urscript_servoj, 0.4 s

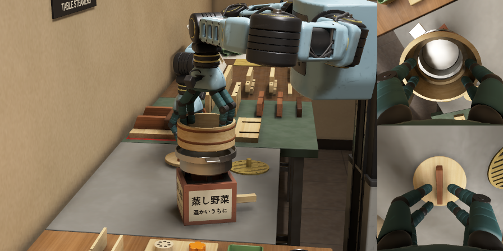R joints 81 61 -104 119 -105 73 94, 391 -223 928, 0 0 -100, -84 54 0, 25, tips 19 -21 131, 19 21 131, -19 21 131, -19 -21 131. L joints 103 55 -98 131 -83 87 44, 355 158 1078, 0 0 -100, 86 -51 0, 83, tips 18 50 132, 19 -49 132, -19 -49 132, -19 50 132. Torso joints 787. Base. Camera 424 1561 1471, -2 -96 -27, -100 2 -1
servoj([1.4189, 1.0611, -1.8231, 2.0799, -1.8357, 1.2743, 1.6381]) # right
rq_move(197) # right
set_thumb([0.019, -0.021, 0.131]) # right
set_index([0.019, 0.021, 0.131]) # right
set_middle([-0.019, 0.021, 0.131]) # right
set_ring([-0.019, -0.021, 0.131]) # right
servoj([1.7894, 0.9600, -1.7073, 2.2807, -1.4476, 1.5216, 0.7700]) # left
rq_move(66) # left
set_thumb([0.018, 0.050, 0.132]) # left
set_index([0.019, -0.049, 0.132]) # left
set_middle([-0.019, -0.049, 0.132]) # left
set_ring([-0.019, 0.050, 0.132]) # left
set_torso([0.787])
set_base([0.000, 0.000, 0.0000])

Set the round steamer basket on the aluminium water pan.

rq_move(196) # right
set_thumb([0.019, -0.021, 0.132]) # right
set_ring([-0.019, -0.020, 0.131]) # right
servoj([1.7527, 1.0024, -1.7076, 2.2663, -1.4364, 1.4703, 0.7125]) # left
rq_move(0) # left
set_thumb([0.020, 0.071, 0.126]) # left
set_index([0.019, -0.080, 0.121]) # left
set_middle([-0.019, -0.079, 0.122]) # left
set_ring([-0.019, 0.077, 0.123]) # left
set_base([0.000, 0.000, 0.0001])
